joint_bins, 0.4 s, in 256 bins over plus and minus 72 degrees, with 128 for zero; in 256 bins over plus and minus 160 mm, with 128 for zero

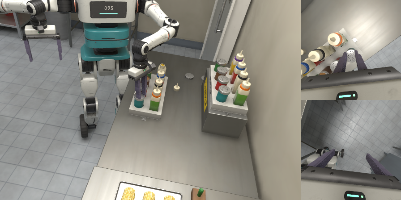R joints 106 76 -88 119 -77 104 -135, 360 -345 1057, 0 0 -100, 0 -100 0, 128. L joints 88 15 -85 65 -102 92 -95, 590 104 957, 11 8 -99, 58 -82 0, 32. Torso joints 388. Base. Camera 1521 -191 1780, -71 26 -66, 26 96 11

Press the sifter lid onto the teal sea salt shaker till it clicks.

128 127 128 127 128 128 128 255 126 128 127 127 127 126 127 63 128 128 128 128
